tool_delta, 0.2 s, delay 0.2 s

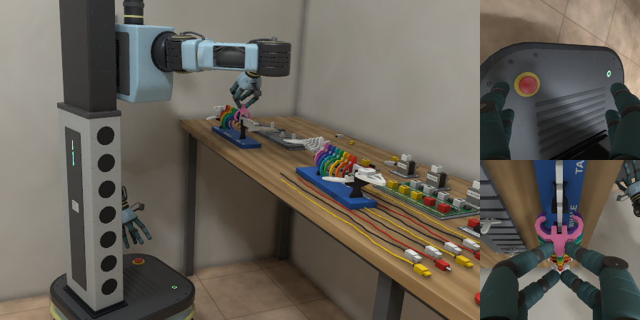R 20 265 1695, -23 82 52, -91 0 -41, 9, tips 18 -13 131, 19 12 131, -19 8 129, -19 -8 129. L -354 828 1675, 48 85 -23, 56 -49 -67, 112, tips 19 66 131, 19 -66 131, -19 -66 131, -19 66 131. Base. Camera 1173, 1 27 96, 100 -5 0

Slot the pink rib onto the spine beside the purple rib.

R506501509500500500491t500504499i500494498m500499500r500501500 L500500500 B500500500
